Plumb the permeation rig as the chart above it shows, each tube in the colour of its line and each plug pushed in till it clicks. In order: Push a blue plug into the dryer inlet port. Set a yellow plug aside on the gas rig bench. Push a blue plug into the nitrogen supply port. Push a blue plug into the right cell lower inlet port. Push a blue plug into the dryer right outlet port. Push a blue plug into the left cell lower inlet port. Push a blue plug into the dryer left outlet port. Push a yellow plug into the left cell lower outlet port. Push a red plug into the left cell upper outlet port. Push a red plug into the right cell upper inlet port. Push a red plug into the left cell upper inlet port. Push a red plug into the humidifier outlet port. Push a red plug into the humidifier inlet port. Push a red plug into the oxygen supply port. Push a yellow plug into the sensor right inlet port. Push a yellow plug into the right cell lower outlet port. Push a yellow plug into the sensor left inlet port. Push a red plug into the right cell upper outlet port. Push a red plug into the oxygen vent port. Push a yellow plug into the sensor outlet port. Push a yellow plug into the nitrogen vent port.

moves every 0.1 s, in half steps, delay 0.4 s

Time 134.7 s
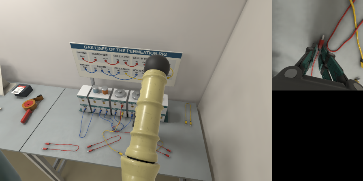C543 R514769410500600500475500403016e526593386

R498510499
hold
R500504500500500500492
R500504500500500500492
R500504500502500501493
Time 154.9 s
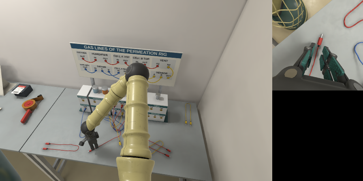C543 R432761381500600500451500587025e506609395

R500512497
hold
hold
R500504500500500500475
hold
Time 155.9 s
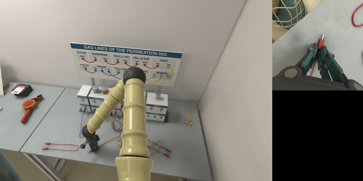C543 R432771381501600500451500587013e502617397

R500482500502502501500
R501464506500510500500
R503452512500520500500e532468491
R509446522499534502500
R513444532499546502500
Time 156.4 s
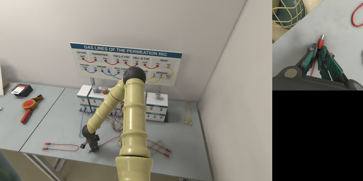C543 R432770381500600500451500587013e502616397

R514448538498558499500e544468488
R512454541498566499500e538476488
R510454544500570500500e534476488
R510454547500570500500e529474487
R507456545500568500500e524474488
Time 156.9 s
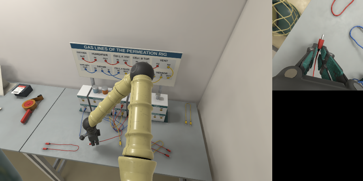C543 R434756387499600500480500598013e511608394

R507456545498568499500e519476487
R503454547498570499500e515474486
R501454546500568500500e509474487
R502454548500568500500e507474488
R499454552500568500500e503474490
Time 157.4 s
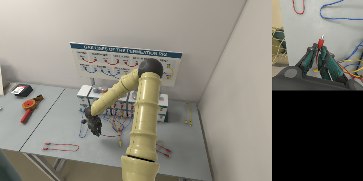C543 R437745398499600500538500592013e521601391

R499458559500568500500e499478492
R500462567500568500500e495484494
R501472576500564500500e491494498
R502480586500560500500e485502504
R504496585500546500500e483514510
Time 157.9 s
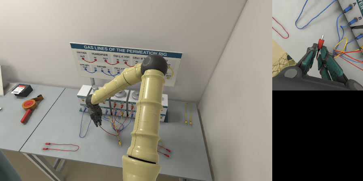C543 R438731413500600500590500543013e524594387

R505510578501534498500e483524513
R506520559503520500500
R505520544502508501500
R504516525
R502510514
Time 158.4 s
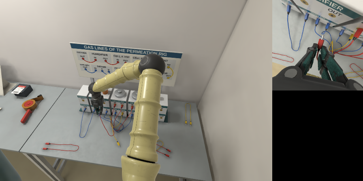C543 R438726433500600499600500494013e521593387

hold
hold
hold
R500500500
hold
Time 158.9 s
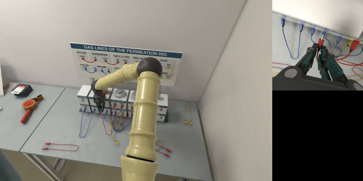C543 R440731444500600500599500485013e519599390

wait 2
R498498506497502500500
R501500513496504499500
R503500517
R500500517
R500498517
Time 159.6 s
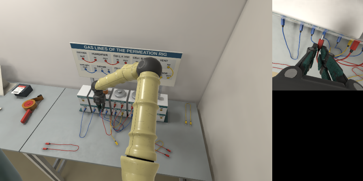C543 R440731444500600500599500485013e519599390

R503500517
R503500522503500500500
R503500522
hold
hold
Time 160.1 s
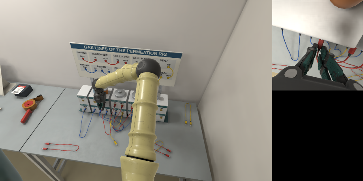C543 R440731448500600497599500483013e518602391

R502500504
R501498498502502501500e508500499
R500498497
R501498498500500500500
hold
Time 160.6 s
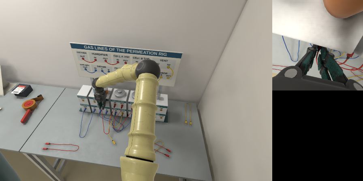C543 R440731450500600497599500483013e518603392

hold
hold
hold
R501500498500502500515
R500500497500502500512
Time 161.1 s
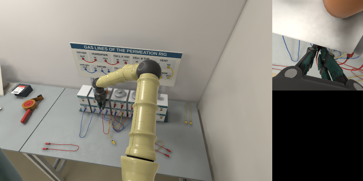C543 R440731450499600497599500483013e519603392

hold
hold
R500498500
R499494494
R496488485
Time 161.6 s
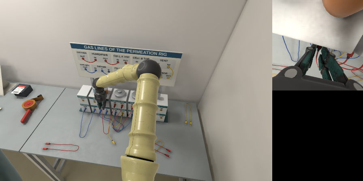C543 R441731450499600497598500483025e519603392

R489480472500496500500
R481474459500490500500
R463478446501482498500e490476493
R446484435501474498500
R428498432500464500500
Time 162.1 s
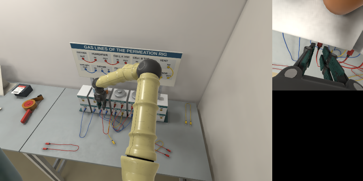C543 R440731449499600497598500482025e519601391

R417512434500456500500e445504507
R413526433500452500500e442518512
R413532436500452500500e434522511
R413534436500454500500e430524511
R413534436502454501500e428528509
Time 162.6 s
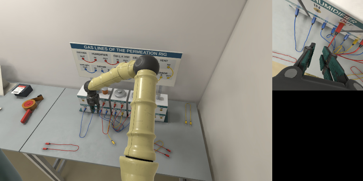C543 R428726434500600498600500503025e514595390

R412536438502454501500e428528507
R412534440499454502500e425530504
R412534440500452500500e424534501
R411536439502452501500e424536499
R412536440500454503500e425538497
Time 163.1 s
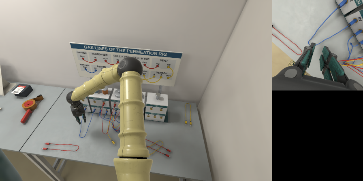C543 R407733418501600499590500543025e495601393

R411534442500454503500e420540494
R408536442502454501500e418542490
R407536444502454501500e418548487
R412536445502456501500e425546484
R418534447500458503500e429546482
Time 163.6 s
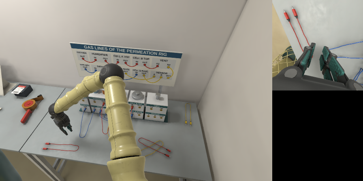C543 R380744400501600499559500581025e473611393

R432532457500464503500e440542483
R450530470502474501500e453538486
R470522483500486500500e473522490
R489514492499494502500e488512496
R494506498e496506499
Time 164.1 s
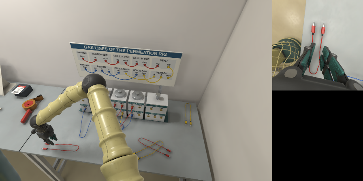C543 R355754385501600500520500598025e451624389

Re500502500
R500500500
hold
hold
R502508501
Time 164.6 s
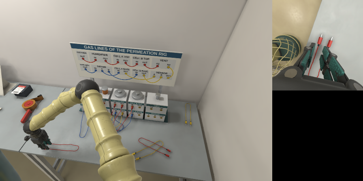C543 R347760380500600500506500600025e444630387

R502518501
R500532500
R500540500e493530500
R500540500e493532500
R500532500e491526498
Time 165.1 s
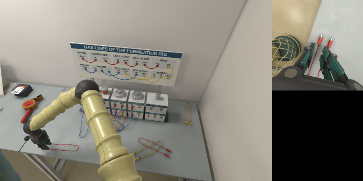C543 R347760380500600500507500600025e444630387

R500522500e494514498
R498512499e494508498
Re500504500
R500506497500498500500
hold
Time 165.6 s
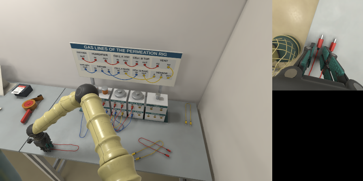C543 R347770381500600499507501600025e442637387

R500506500500500500490
R500506500500500500490
R500506500500500500490
R498504499500500500484
hold
